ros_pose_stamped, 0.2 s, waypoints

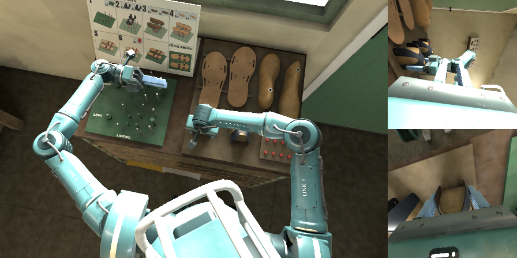R 405 83 897, 0 -1 -100, 4 100 -1, 72. L 498 240 1080, -2 -100 0, -18 0 98, 24. Base. Camera 137 66 1951, 25 5 -97, 19 -98 0
right_pose: {position: {x: 0.4048, y: 0.0832, z: 0.8968}, orientation: {x: -0.021, y: -1.000, z: 0.004, w: 0.001}}
right_gripper: {position: 0.0721}
left_pose: {position: {x: 0.4985, y: 0.2400, z: 1.0795}, orientation: {x: 0.705, y: -0.069, z: 0.057, w: 0.704}}
left_gripper: {position: 0.0236}
base: {forward: 0.0000, left: 0.0000, turn_left: 0.000}

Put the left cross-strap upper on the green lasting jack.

right_pose: {position: {x: 0.4048, y: 0.0832, z: 0.9288}, orientation: {x: -0.022, y: -1.000, z: 0.004, w: 0.002}}
right_gripper: {position: 0.0622}
left_pose: {position: {x: 0.4979, y: 0.2378, z: 1.0795}, orientation: {x: 0.705, y: -0.069, z: 0.058, w: 0.704}}
